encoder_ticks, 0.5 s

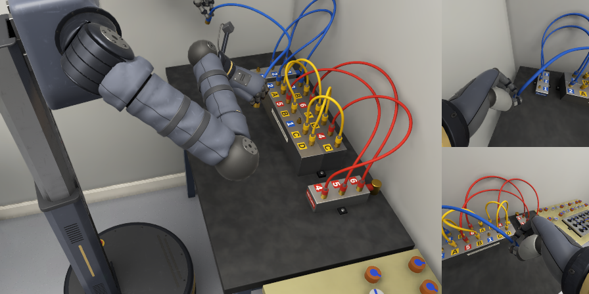R joints 45 32 -74 125 4 -109 132, 483 -106 1135, 42 27 -87, 60 -80 4, 1, tips 16 35 123, 17 57 125, 6 45 63, -10 43 56, -22 42 51. L joints 83 81 -110 108 42 -26 94, 536 371 1131, 22 -45 -87, -90 -43 0, 0, tips 15 -37 125, 16 -58 126, 7 -45 63, -10 -43 56, -22 -42 51. Torso joints 940. Base. Camera 9 -914 1888, 28 63 -72, 91 -41 0
2561,2416,1208,3474,2095,813,3553,1,16,35,123,17,57,125,6,45,63,-10,43,56,-22,42,51,2995,2966,799,3278,2527,1752,3118,0,15,-37,125,16,-58,126,7,-45,63,-10,-43,56,-22,-42,51,940,0,0,2048

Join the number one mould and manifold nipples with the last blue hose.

2552,2266,1255,3277,2028,772,3696,0,16,44,120,18,48,122,6,45,64,-10,43,56,-21,42,51,2920,2875,856,3232,2447,1755,3350,0,16,-49,121,18,-45,121,6,-45,64,-10,-42,57,-22,-42,51,940,0,0,2048
